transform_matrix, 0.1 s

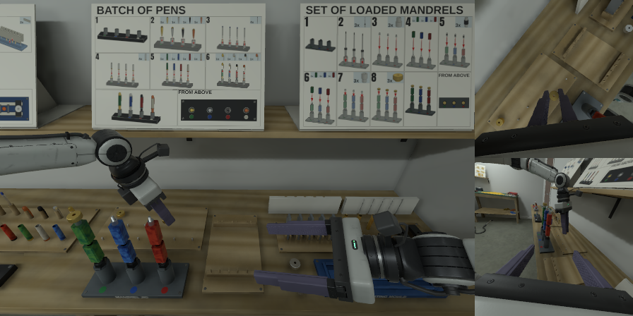R 422 -35 1000, 23 91 -34, 97 -24 0, 100. L 561 233 925, 22 -18 -96, -66 -75 -1, 24. Base. Head 4 31. Camera 160 7 1367, 85 6 -52, 7 -100 0
right matrix: 0.085 0.970 0.229 0.422 0.328 -0.244 0.913 -0.035 0.941 -0.002 -0.338 1.000; gripper: 0.100
left matrix: 0.719 -0.660 0.219 0.561 -0.635 -0.751 -0.181 0.233 0.284 -0.009 -0.959 0.925; gripper: 0.024
base: 0.000 0.000 0.000
head: 0.072 0.542

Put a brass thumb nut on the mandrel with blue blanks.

right matrix: 0.085 0.970 0.230 0.422 0.328 -0.245 0.912 -0.035 0.941 -0.002 -0.339 1.000
left matrix: 0.720 -0.661 0.210 0.533 -0.636 -0.750 -0.181 0.244 0.277 -0.003 -0.961 0.975; gripper: 0.013
